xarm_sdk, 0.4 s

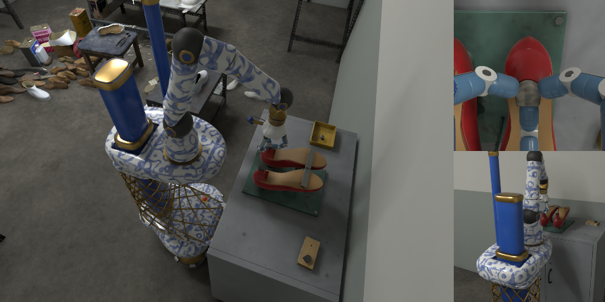R 402 82 124, -1 0 -100, 50 87 0, 18, tips 0 -19 132, 14 9 132, -14 8 132. Base. Camera 452 -600 986, -19 56 -81, 94 34 2
arm.set_servo_cartesian([402.0, 81.8, 123.7, -179.7, -0.4, 150.0])
arm.set_gripper_position(107)
arm.move_thumb(0.0, -18.6, 131.6)
arm.move_index(14.2, 8.5, 132.3)
arm.move_middle(-13.7, 7.6, 131.7)
base.move(0.0, 0.0, 0.0)

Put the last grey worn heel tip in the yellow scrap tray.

arm.set_servo_cartesian([402.3, 81.5, 131.8, -179.8, -0.4, 150.0])
arm.set_gripper_position(13)
arm.move_thumb(0.0, -6.6, 123.7)
arm.move_index(-4.8, -2.0, 116.9)
arm.move_middle(3.5, -1.9, 118.2)
base.move(0.1, -0.2, 0.0)
